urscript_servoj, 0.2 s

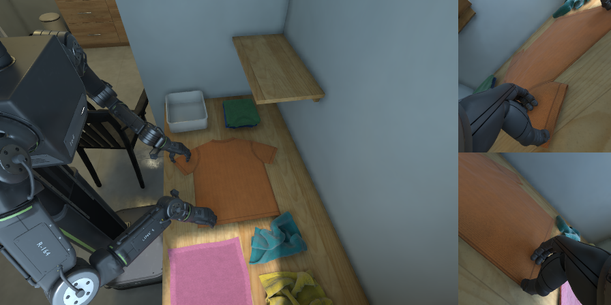R joints 7 35 -48 101 -2 -56 58, 427 -164 17, 0 0 -100, 100 0 0, 36, tips 13 15 104, 18 63 105, 3 64 105, -10 64 102, -23 66 92. L joints -7 33 -45 111 -14 -60 60, 347 140 17, 0 0 -100, -100 0 0, 45, tips 12 -10 104, 18 -68 105, 3 -68 105, -10 -69 102, -23 -70 92. Torso joints 851. Base. Camera 453 -510 864, 12 61 -78, 99 -17 2
servoj([0.1236, 0.6087, -0.8333, 1.7571, -0.0435, -0.9779, 1.0070]) # right
rq_move(141) # right
set_thumb([0.013, 0.015, 0.104]) # right
set_index([0.018, 0.063, 0.105]) # right
set_middle([0.003, 0.064, 0.105]) # right
set_ring([-0.010, 0.064, 0.102]) # right
set_little([-0.023, 0.066, 0.092]) # right
servoj([-0.1265, 0.5792, -0.7809, 1.9391, -0.2482, -1.0473, 1.0471]) # left
rq_move(113) # left
set_thumb([0.012, -0.010, 0.104]) # left
set_index([0.018, -0.068, 0.105]) # left
set_middle([0.003, -0.068, 0.105]) # left
set_ring([-0.010, -0.069, 0.102]) # left
set_little([-0.023, -0.070, 0.092]) # left
set_torso([0.851])
set_base([0.000, 0.000, 0.0000])

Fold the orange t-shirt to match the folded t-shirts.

servoj([0.1271, 0.5988, -0.8354, 1.7339, -0.0484, -0.9639, 1.0069]) # right
rq_move(140) # right
servoj([-0.1255, 0.5723, -0.7826, 1.9190, -0.2548, -1.0331, 1.0507]) # left
rq_move(114) # left
set_middle([0.003, -0.067, 0.105]) # left
set_little([-0.023, -0.070, 0.091]) # left
set_base([0.000, 0.000, 0.0004])
